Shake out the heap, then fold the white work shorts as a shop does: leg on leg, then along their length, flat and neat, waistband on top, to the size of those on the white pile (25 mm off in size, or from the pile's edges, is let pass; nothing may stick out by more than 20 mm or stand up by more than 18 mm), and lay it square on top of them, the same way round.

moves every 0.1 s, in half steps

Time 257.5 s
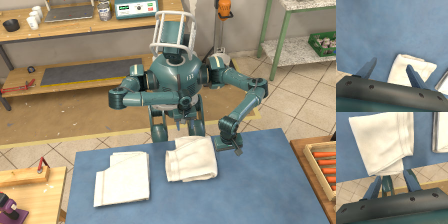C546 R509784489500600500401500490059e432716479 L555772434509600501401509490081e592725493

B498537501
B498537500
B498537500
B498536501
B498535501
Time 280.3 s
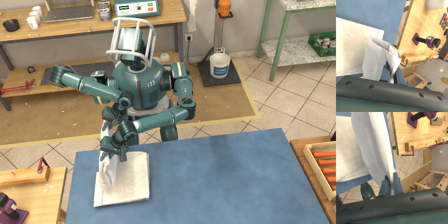C546 R410758469440579492421439489009e373690492 L414759428439579492421439489010e507732473

R471500488500500507500 L471500488497498507500
R469500484498500508500 L467500486498498508500
R466500484498500508500e487500506 L467502486499500510500
R466500484498498508500 L467502486499500510500
R468500487498498508500 L468504487497498509500
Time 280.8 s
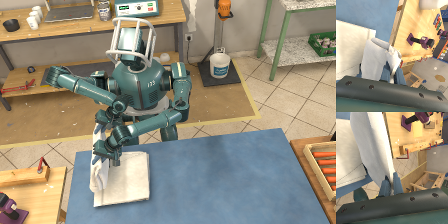C546 R400758465434575491426434489009e369691493 L404760423434574491426433489010e500735473

R471504488498500508500 L469506489497498507500
R474510488497500507500 L471510488497498507500
R475516490 L474516488499498506500
R478520492500498504500 L480520491499498506500
R485522495500498504500 L487520494
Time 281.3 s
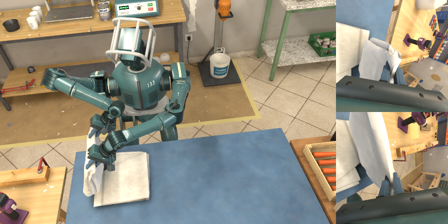C546 R393762462431572490429430489009e365694492 L398764421431571489429430489010e494738473

R496520498 L493520497
R502520499 L500522500499500503500
R504522502e513502491 L503522501
R507524503 L506524498
R508524502 L507524500
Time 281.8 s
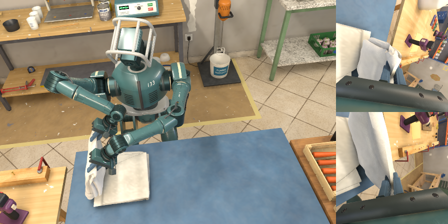C546 R394768462430571489430430489009e367695489 L398771421430571489430429489010e495742472

R510526501 L508526502
R514526500 L513524501
R520526501 L517526501
R525528503 L523526502
R527530502 L525526503
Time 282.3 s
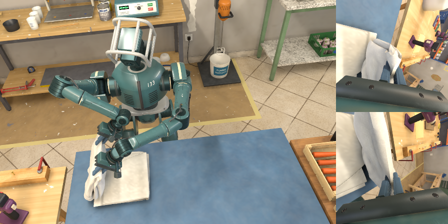C546 R399776463430571489430430489009e373698484 L402778421430570489430429489010e500746471

R528530503 L527528502
R529528505 L528528503
R531530504e541510483 L528528503
R533530503 L530528502
R533530503 L531530504
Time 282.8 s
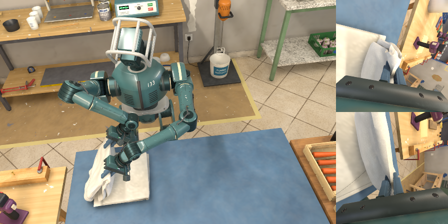C546 R407785464430571489430429489009e383702478 L410786422430571489430429489010e509750471

R533532503499500503500 L531530504
R534534504 L533530503
R537534505 L537532502499500503500
R538532504 L538532504
R537532502 L535532503
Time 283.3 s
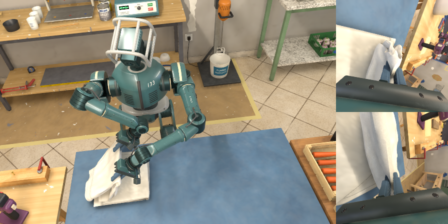C546 R417794465429570489431428489009e395708473 L420795423429570488431428490010e519755472

R535532503 L534530504501500502500
R535532503499500503500 L534530504
R534532504 L533530503499500503500
R531532504e543522496 L532530501
R531532504 L530528502
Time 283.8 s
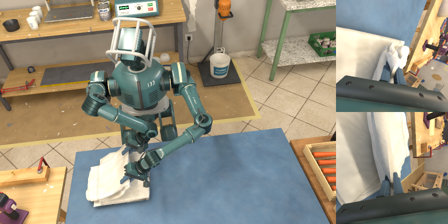C546 R426803466428569489432428489009e406715471 L429803424428569489432428489010e527761475

R531530504 L528526503
R530528502499500503500 L528528503499500503500
R527526502 L525526503
R524524504 L523522502
R521522503 L520518501501500502500
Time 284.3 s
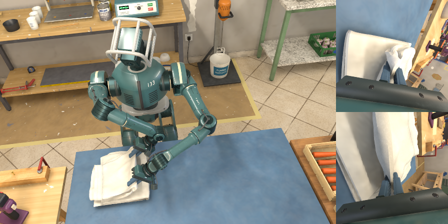C546 R434810466428568489433427489009e415723470 L436810425428568489433427490010e533765478

R517518501 L518518503
R514516500499500503500e511528495 L515516502499500503500
R513512501e505530492 L513512501
R510510501e503524493 L510510501
R507506500 L507506500
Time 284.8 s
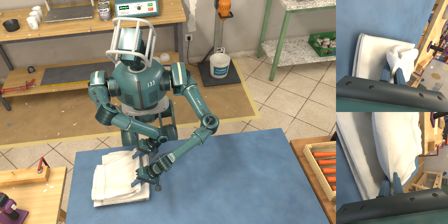C546 R437814467427567489433426490009e418729469 L439814425427567489434426490010e536768480

R504506500 L504504500
R503504501
L502502499
R500502500
hold
hold
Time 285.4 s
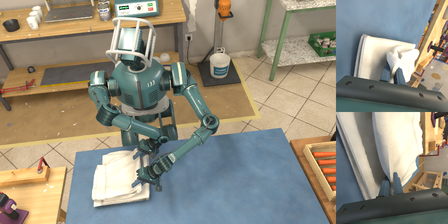C546 R438815467427567488433426490009e419730469 L440814425427567489434426490010e536768480

R503504501499500503500 L504502500
R507506500 L507504500
R510506501 L510506501499498503500
R510508501 L512506500
R509508499 L512508500
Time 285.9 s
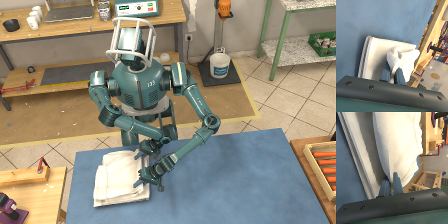C546 R440816467426566488434425490009e421732469 L442815425426566488434425490010e538769481

R507506500500500500510 L510506501500500500510
R503502501500500500506 L504502500500500500505
R500500500500500500511 L500500500502500499510
R497498499 L496498498
R494496499501500497514 L494496499500500500513
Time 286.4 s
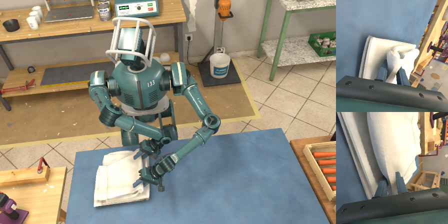C546 R439816467425565488435424490025e422732469 L442815425426566488434425489026e538769481

R497498499 L496496498
R500500500501500497505 L497498499500500500505
R497498499 L496498498
L497500499
R499500498
hold
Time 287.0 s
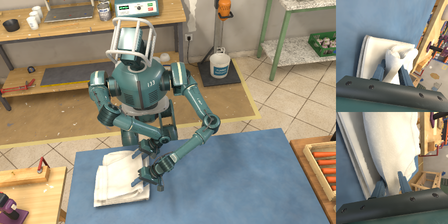C546 R439815467426566488435425490032e420731469 L441814425426566488435425489033e538769481

hold
R500500500 L499500498
R502500499
R504498500 L502498499502500499500
R508496502 L506498498
R513496501 L512498500
R517498501 L515498502499502498500
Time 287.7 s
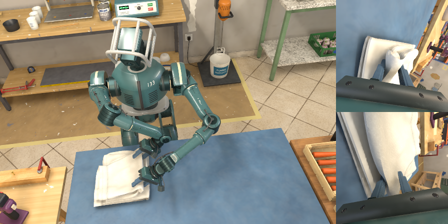C546 R440814467426567488434425490033e421731469 L443814425427567489434426489033e538768481

R521500503 L520498501
R525500505 L524498501500500500500
R528500503 L528500503
R530500502 L527502504
R528500503 L528502503
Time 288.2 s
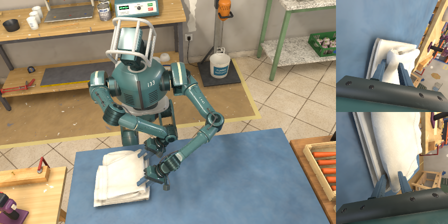C546 R447814467426567489434425490033e426733471 L449813425427567489434426489033e543768483

R527500504 L528500503
R523500502 L525500503
R520500501499500498503 L521500503
R516496499501502494500 L520496501500502496500
R513488501501504490500 L517488501501504490504
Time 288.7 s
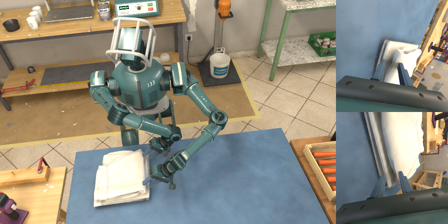C546 R453814468427568489433427490036e430735473 L456813426428568489433427490033e547768486

R510476501501504487500 L517476501501504487500
R510464501501506487506 L515464502503504486507
R508458502502506485500 L513460501502504485500
R504460502503504482506 L506460501503506482506
R499462503502502477500 L503462501502504477500
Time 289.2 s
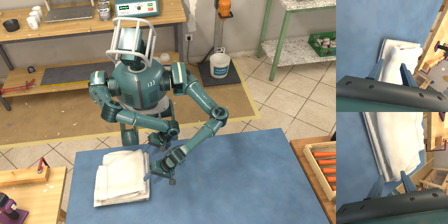C546 R456804469437578493423437492048e422727471 L460804427437578493423437492048e547758483

R495464503503500475507e446458494 L499462498503500475507
R489464505503500475500 L495462496504500473500
R484462508503500475507 L490462495503500472507
R477462508503500472500 L484460494502500473500
R470462509503500472507 L481458493502500473507
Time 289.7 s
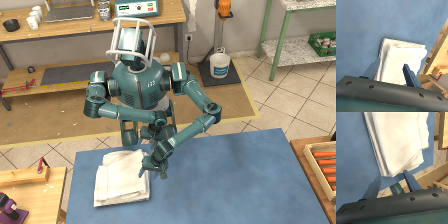C546 R452794470459591495409459491062e404717469 L458793425459591495410458490062e536745478

R464462511503500475500 L477458491503500472500
R458460513503500475506 L472458490504500473506
R455462515503500475500 L468458487503500475500
R455464515504500476504 L468458487501500476504
R460468511503500482500 L470464491501502480500
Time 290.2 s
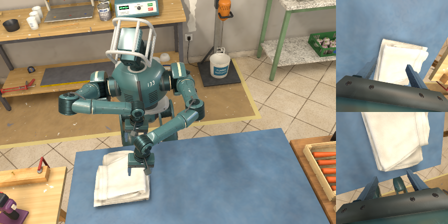C546 R441784474482598498402482490079e377713472 L450781422482598498402482489079e515734473

R466474510502500485500 L475472490501500483500
R475482506502500489500e453496519 L481482493500500488500
R485490503e474496512 L488488496500500493500
R494496502502500499500
hold
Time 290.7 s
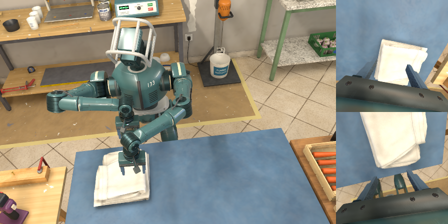C546 R435779475491600499401491490079e365713476 L446777421492600499401492490079e503730474

hold
hold
R494500502499502498500 L497502502
R485502503500502496500 L492502505499500503495
R472502504497504492500 L481506512499500506500
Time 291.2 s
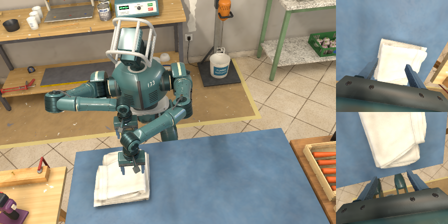C546 R433779476494600499401494491079e363714476 L444777422491600499401490489074e503730474

R457504504498504489495 L474508515500500507494
R441506505497506485500 L465512520501500509500
R431508507497508481496e395538558 L459514524500500512493
R424510508498510478500e389548576 L456516528499500513500
R426512507498510478496e394558587 L456516528497500514493
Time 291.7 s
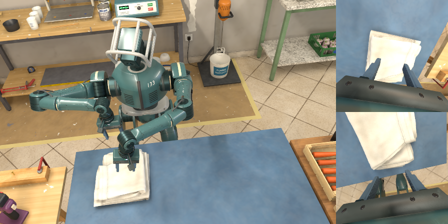C546 R415781477511599496401511498067e338723490 L434781428481598498402481490057e505732473

R428516506496510479500 L455518526499500513500
R432516505496510479497 L456518524499500513493
R437516505498510478500 L457518523500500514500
R442518502498508478496 L460518523500500514493
R448520500499508479500 L462520522499500513500
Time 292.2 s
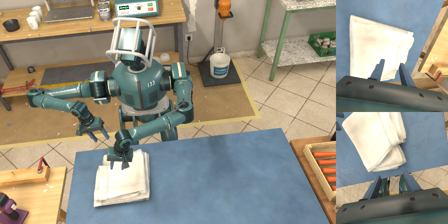C546 R398786478532594491406533506060e317743518 L422786434468595497406468490040e505736472

R453518501497510481497 L462520519499500513493
R460518500496510479500 L464520518499502513500
R465520501496510479496 L466518514499500513493
R474522500498510478500 L468520513499500513500
R480522499498510478497 L470522512499500513494
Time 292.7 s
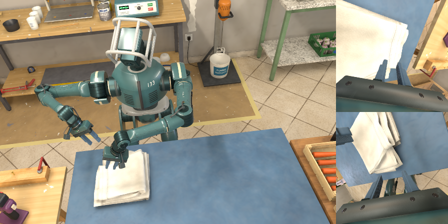C546 R389791478548586485414550513053e314756543 L413791438458591496410458491026e505741472

R489522498496510479500e510530556 L470520509499500513500
R496522498497508481500e510526541 L472520508499500513497
R501524497498508482500 L474522507499500510500
R502526496497506485496 L475524506499500506497
R504530495499506487500 L477524505500500504500
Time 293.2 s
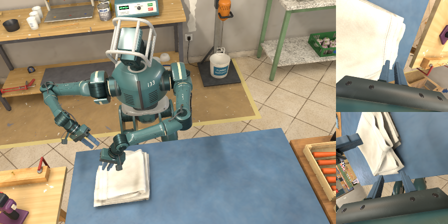C546 R388798477562575478427566518046e317762554 L405797441450586495414449491014e503747471

R503532493499506487500 L478524507500500504497
R503534491497506485500 L480524506499500506500
R503536491497506485496 L481524503499500506500
R505540490499506487500 L481526503499500506500
R506540487499506487500 L481524503499500506497
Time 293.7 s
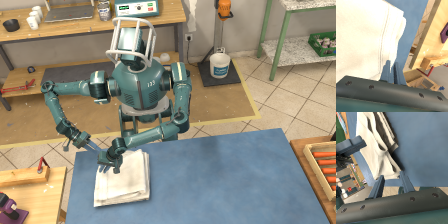C546 R389808475570566473438575521042e317763557 L400804442445584494417445492007e500752471

R506538487499504487500 L483524504
R506538487497504488497e495494484 L487524501499500503500
R507532488498504489500e494490480 L491520501499500503500
R505526492499504491500e495490482 L493516500499500503500
R501518494e496490486 L494510499499500503500
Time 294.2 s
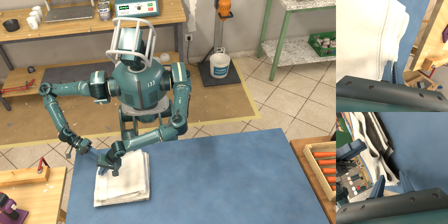C546 R390817472576558470446581522039e316761552 L397810442443582494418443492006e498756472

R501512494499502498500e496494491 L496506500499500503504
Re498496494 L498504501501500502504e500494500
R500502500 L501502502500500500504e499490498
Re500498500 L500498500500500500504e499498498
L500500500500500500504
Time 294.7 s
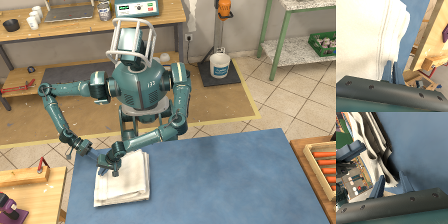C546 R390818471576558469447582522039e316760551 L396810442442582494419442492009e497756472

L500500500500500500503
L500500500500500500497
hold
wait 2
L500502500
L497508499
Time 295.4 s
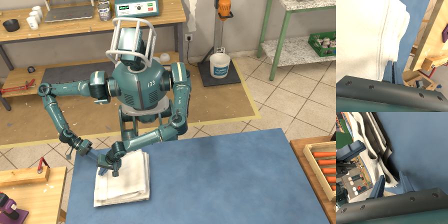C546 R390818471576558469447582522039e316760550 L396810442442582494419442492003e497756472

L494514499
L493518500
L492518498
L492516498502498499500
L493512500
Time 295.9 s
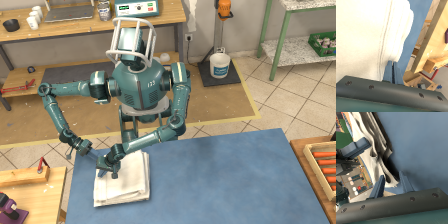C546 R391818471576558469447582522039e316760550 L394814442443582494419442491002e495758472

R500500500 L497506499499500498500
L500502500
hold
hold
L500504500
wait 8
R502500499500500500504
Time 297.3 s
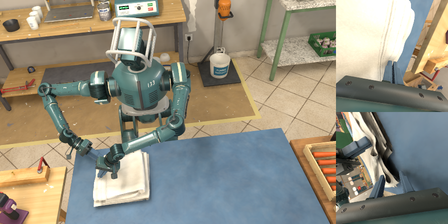C546 R391818471576558469447582522039e316760550 L394815442443582494418443492002e494758472

R503500498
R505502497500500500509
R508502497
R508502497501500497504e498490482
R511502498
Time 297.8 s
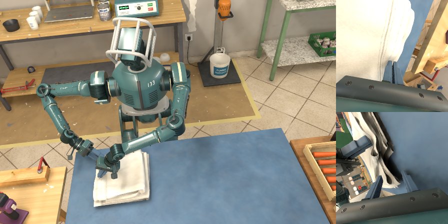C546 R392819471576557469447582522052e315759548 L394815442443582494418443492002e494758472

R512500497
R517500496
R518500495e495484474 L500504500
R523500495e496480467
R526500495
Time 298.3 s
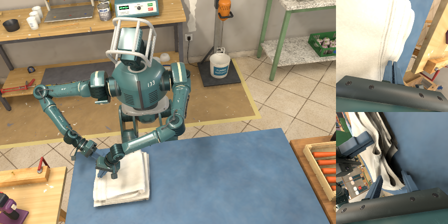C546 R398819470576557469447582522052e314755541 L394815442443582494418443492002e494758472

R521500496
R514496496
R506490498
R502484499
R503482498
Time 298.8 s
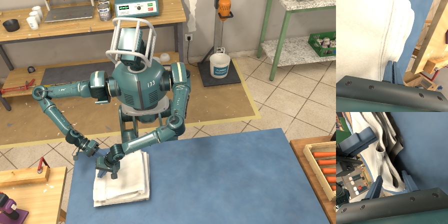C546 R400817469576557469447582522053e314754538 L394814442443582493419443492002e494758472

R506484498
R509488496
R513490494e499492484 L499508506
R513492491e500492481 L499506506
R512494490e501496483
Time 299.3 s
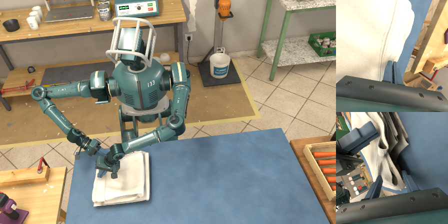C546 R403816469576558470447582523054e314753536 L394814442443582493419443492002e495758472

R509494492e500498488 L498506504
R507494493
R503494493 L499506506
hold
L499504506
hold
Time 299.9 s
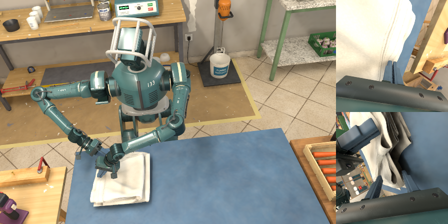C546 R405815469576557470447582523053e314752534 L394813442443582493419443492002e494757472

hold
L500506504
hold
R498498494
R497502495496500500500
R495504496
R493506497496502500500
R492506498
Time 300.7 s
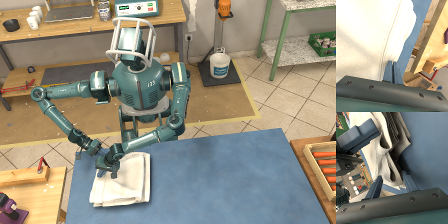C546 R404816469576557470447582522052e314752534 L394814442443582493419443492002e494758472

R488508500497502502503
R486508504497500502503
R484510508
R483512511
R484512512
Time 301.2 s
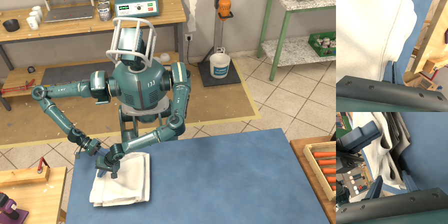C546 R403816469577556468448583519053e314753537 L394814442443582494419443492002e494758472

R486512511 L500504500
hold
L500502500
L500502500
L500502500
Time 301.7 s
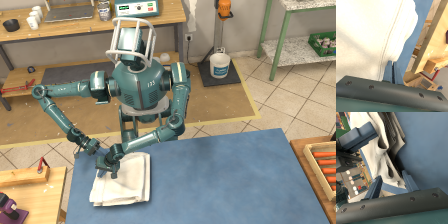C546 R401817471576556468447582520055e314753539 L394814442443582494418443492002e494758472

hold
R500500500 L500504500
R500496500
R501492502501500502500
R499490503 L500504500
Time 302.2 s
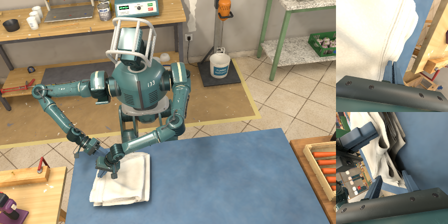C546 R401817471576557468447582520055e314752539 L394815442443582494418443492002e494758472

R499488503
R498488501502500499500
R500490500
R500490500
R501490502 L500504500
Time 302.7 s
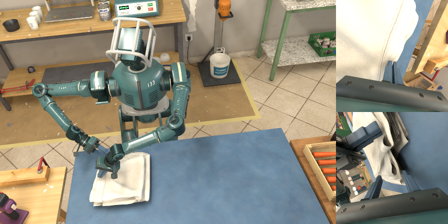C546 R401813472576557469447582521055e314752541 L394815442443582494418443492002e494758472

R501490502503500501500
hold
R500498500500500500500
hold
hold
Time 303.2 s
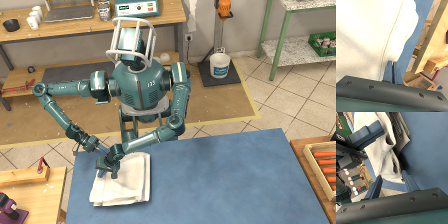C546 R401812472576558469446582522055e314752542 L394815442443582494418443492002e494758472

R503502498
R508502495500500500497
R512500492
R512500492500500500497
R513500491
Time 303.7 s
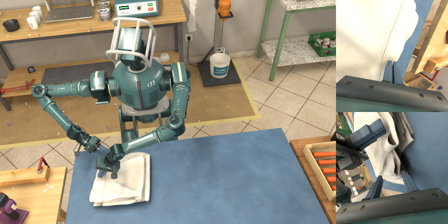C546 R404812471576558469446582522051e314752539 L394815442443582494418443492002e494758472

R513500491
R512502492
R508502495499500498492
R503502498
R498504501500500500494
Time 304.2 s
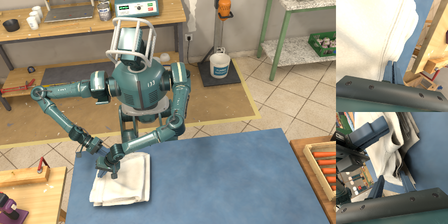C546 R406812469576557469447582521043e314752534 L394815442443582494418443492002e494758472

R496506500
R496506500500500500494
R496506500
R497506502500500500493
R497506502
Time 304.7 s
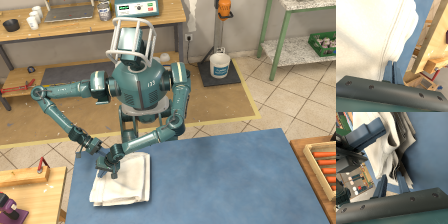C546 R405814470576557469447582521024e314752535 L394815442443582494418443492002e494758472

R497506502500500500494
R496506500
R496506500500500500492
R496506500
R496506500500500500495
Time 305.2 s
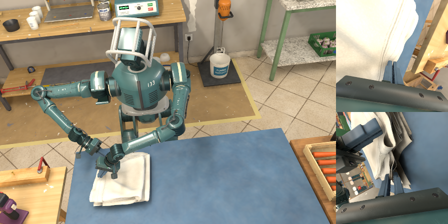C546 R404815470576557469447582521010e314752535 L394815442443582494418443492002e494758472

R496508500500500500495
R497506502
R498504501
hold
R500500500500500500490
